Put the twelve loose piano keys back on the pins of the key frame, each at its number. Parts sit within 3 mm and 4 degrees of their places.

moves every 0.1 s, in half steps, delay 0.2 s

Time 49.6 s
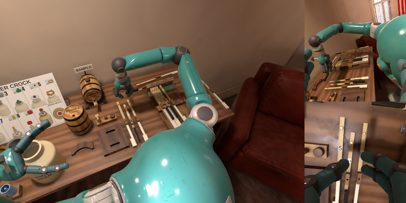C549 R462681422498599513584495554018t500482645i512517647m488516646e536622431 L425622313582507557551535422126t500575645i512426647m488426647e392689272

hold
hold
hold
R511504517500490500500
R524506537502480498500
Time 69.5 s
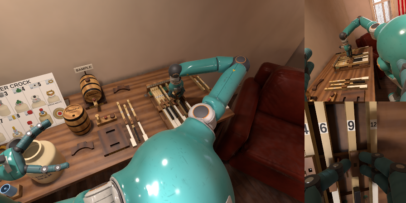C549 R538697436514597518591480537013t500485646i512514647m488514646e603626416 L425622313582507557551535422126t500575645i512426647m488426647e392689272

R500496500m500501500
R502478504500506500500t500499500
R507462512500514502500
R516468527502536502500
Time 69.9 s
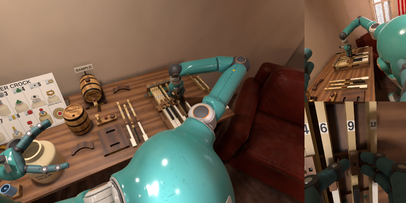C549 R538696436514597518591480536017t500483646i512516647m488516646e603626416 L425622313582507557551535422126t500575645i512426647m488426647e392689272

R525484541502556504500
R527496548502566506500
R529500550502568506500
R529502548502568504500
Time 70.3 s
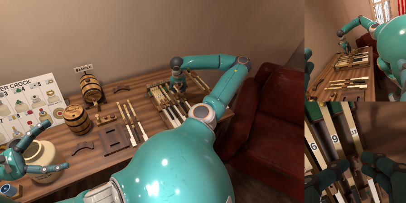C549 R542691443516598514598483507018t500482646i512517647m488517646e604625415 L425622313582507557551535422126t500575645i512426647m488426647e392689272

R529504548504568504500
R529504550504568506500
R529502550504570506500
R529502548504570506500
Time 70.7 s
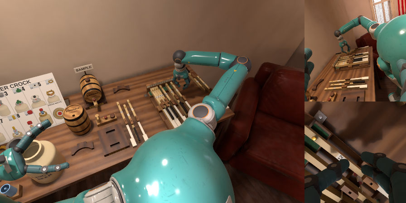C549 R549692453518598508590487457018t500482646i512517647m488517646e604625415 L425622313582507557551535422126t500575645i512426647m488426647e392689272

R529504548502568504500
R531502550502568504500
R529502550504568506500
R529502550504568506500
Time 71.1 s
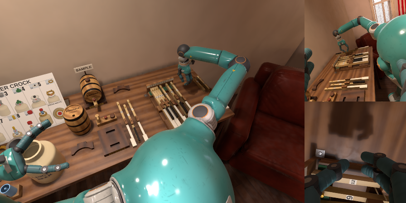C549 R555692463516599500557491418018t500482646i512517647m488517646e604626416 L425622313582507557551535422126t500575645i512426647m488426647e392689272

R531504548504568506500
R531504548504568504500
R529502548502568506500e485500511
R529502548502568506500
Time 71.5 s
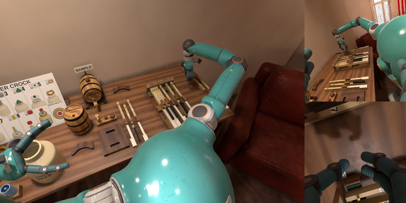C549 R562693474511599496510495401018t500482646i512517647m488517646e602627418 L425622313582507557551535422126t500575645i512426647m488426647e392689272

R529500550504568506500
R531506548504568504500
R531504548504568504500
R531504548502568506500
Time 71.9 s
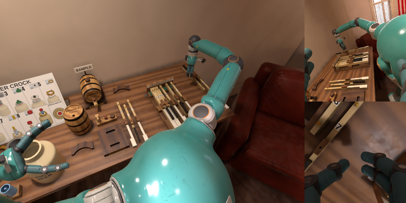C549 R568693484504600494460496408018t500482646i512517647m488517646e599628421 L425622313582507557551535422126t500575645i512426647m488426647e392689272

R529504548502568506500
R527512546504566504500
R525524541504558504500
R518534525502536502500
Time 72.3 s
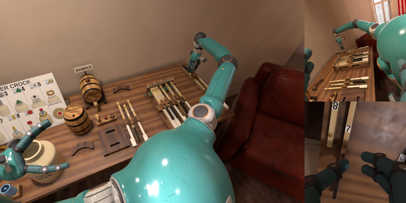C549 R574694495497600495421495439018t500482646i512517647m488517646e594631424 L425622313582507557551535422126t500575645i512426647m488426647e392689272

R509538511502514500500
R502526502
R500510500500500500500
hold
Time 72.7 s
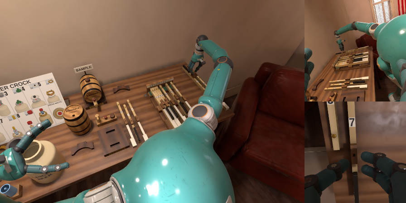C549 R577701499496600498409495459018t500482646i512517647m488517646e591635427 L425622313582507557551535422126t500575645i512426647m488426647e392689272

hold
R502512496
R504526494
R504534494
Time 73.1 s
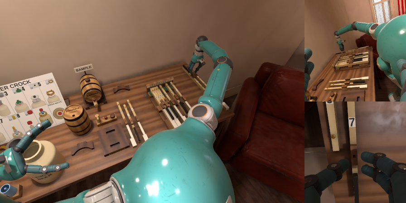C549 R577702499495600498409495459018t500482646i512517647m488517646e590635427 L425622313582507557551535422126t500575645i512426647m488426647e392689272

R502532498e498504500
R500520500e496500502
hold
R500500500
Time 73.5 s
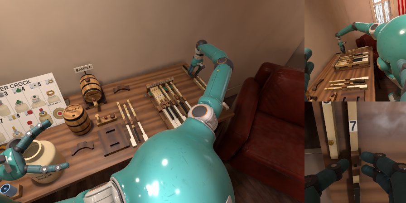C549 R578709498496600497409495459018t500482646i512517647m488517646e591636427 L425622313582507557551535422126t500575645i512426647m488426647e392689272

hold
Rt500505500i500496500m500496500
R500500500t500506500i500495500
Rt500506500i500495500m500496500
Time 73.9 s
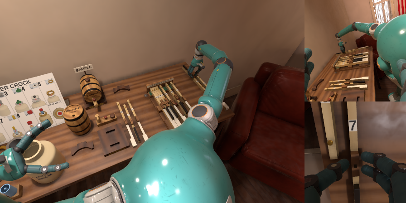C549 R577709498495600498409495459018t500482646i512517647m488517646e591636427 L425622313582507557551535422126t500575645i512426647m488426647e392689272

Rt500506500i500495500m500495500
Rt500502499i500499499m500499500
Rt500506497i500495498m500496499
Rt500511494i500492496m500493496
Rt500514494i500489496m500490496
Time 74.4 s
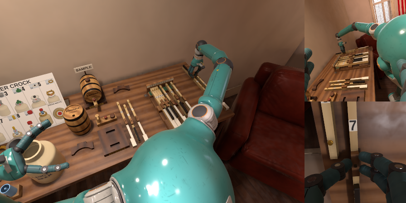C549 R578709498496600498409495459010t500487647i512513647m488513647e591636427 L425622313582507557551535422126t500575645i512426647m488426647e392689272

R500496500t500513494
R500478500
R500454500
R500430500
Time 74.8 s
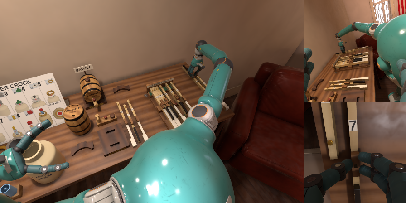C549 R577708498496600497409495459008t500488645i512513647m488513646e591636427 L425622313582507557551535422126t500575645i512426647m488426647e392689272

R500414498
R497414492500488500500
R493428482500474500500
R486458475500460500500
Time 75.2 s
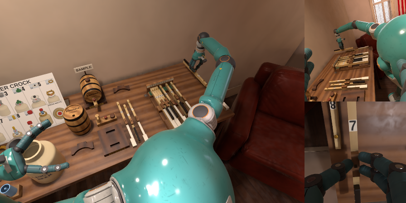C549 R577693498495600498409495458008t500488645i512513647m488513646e592632426 L425622313582507557551535422126t500575645i512426647m488426647e392689272

R482484467500452500500
R482500465500448500500
R484502465500446500500
R482500465498446500500
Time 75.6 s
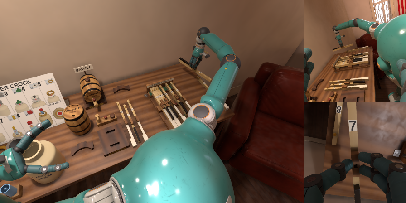C549 R575685493496600497423495436008t500488645i512512647m488513646e596629422 L425622313582507557551535422126t500575645i512426647m488426647e392689272

R482500463498446500500
R482500463500446500500
R484500465500446502500
R484500465498446500500
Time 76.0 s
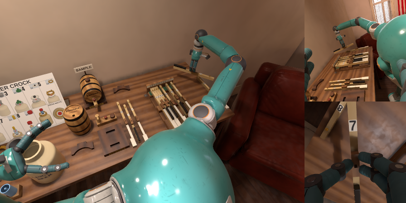C549 R571686484498600495459495409008t500488645i512512647m488513646e600627419 L425622313582507557551535422126t500575645i512426647m488426647e392689272

R482500465498446500500
R482500465500446500500
R482500463500446500500
R484500463498448500500
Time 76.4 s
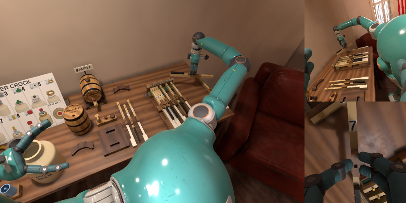C549 R567686477500600494498494400008t500488645i512512647m488513646e604626416 L425622313582507557551535422126t500575645i512426647m488426647e392689272

R484498465498448500500
R482498465500446502500
R482500463500446502500
R482500463500446500500
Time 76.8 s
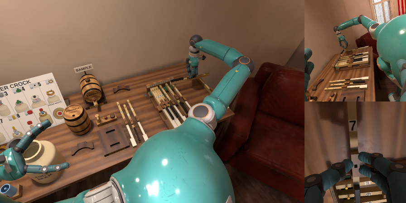C549 R564686470502600494532494406008t500488645i512512647m488513646e607625413 L425622313582507557551535422126t500575645i512426647m488426647e392689272

R482500465500446500500e509504491
R482500465498446500500
R482500465498446500500
R484500465500448500500
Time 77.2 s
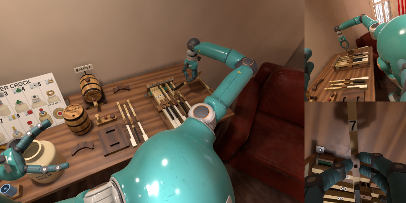C549 R559686462504600496571494430008t500488645i512512647m488513646e609624410 L425622313582507557551535422126t500575645i512426647m488426647e392689272

R484500463500446500500
R484498463500446500500
R482500465500446500500
R482500465498448500500
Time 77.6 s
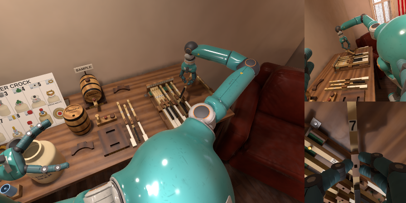C549 R556686454506600498593494463008t500488645i512512647m488513646e611624408 L425622313582507557551535422126t500575645i512426647m488426647e392689272

R484500465498448502500
R484498465500446502500
R480500463500446500500
R467500460500448500500
